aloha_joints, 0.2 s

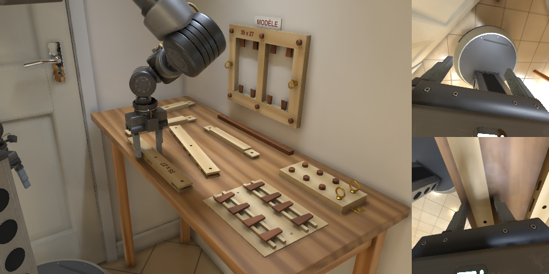R joints -4 50 -42 115 -65 -55 63, 208 -334 822, 0 0 -100, 80 -60 0, 56. L joints -30 -4 -3 78 -4 -42 3, 140 172 639, 11 -15 -98, 0 -99 15, 110. Torso joints 930. Base. Camera -589 -812 1270, 86 32 -41, 35 -94 0
[-0.524, -0.076, -0.048, 1.359, -0.076, -0.727, 0.058, 1.00, -0.072, 0.881, -0.728, 2.008, -1.136, -0.953, 1.100, 0.51, 0.930, 0.000, 0.000, 0.000]

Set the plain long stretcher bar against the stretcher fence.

[-0.525, -0.076, -0.049, 1.363, -0.075, -0.730, 0.058, 1.00, 0.000, 0.925, -0.730, 2.051, -1.253, -0.895, 1.256, 0.53, 0.929, 0.000, 0.000, 0.000]
